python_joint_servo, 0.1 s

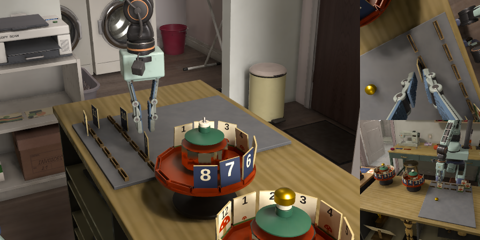R joints -6 36 -17 112 17 35 77, 480 -65 101, 0 0 -100, -98 18 0, 16. Torso joints 400. Base. Camera 119 -1088 582, 37 84 -40, 91 -42 -3
arm.servo_j([-0.101, 0.623, -0.301, 1.948, 0.303, 0.618, 1.351])
arm.gripper.move(0.016)
torso.move(0.400)
base.move(0.000, 0.000, 0.000)

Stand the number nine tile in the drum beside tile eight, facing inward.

arm.servo_j([-0.097, 0.629, -0.296, 1.948, 0.306, 0.612, 1.346])
